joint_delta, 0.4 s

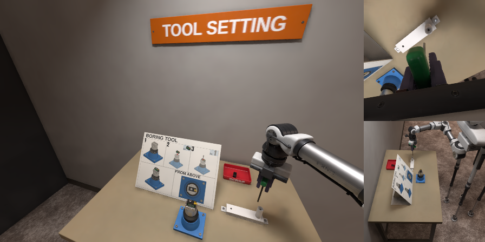R joints 87 108 -85 101 -71 92 53, 647 -281 205, 0 1 -100, -62 -79 0, 17. Torso joints 663. Base. Camera 262 5 639, 91 5 -41, 5 -100 0

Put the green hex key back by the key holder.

R505461438503444445548483 B500500500
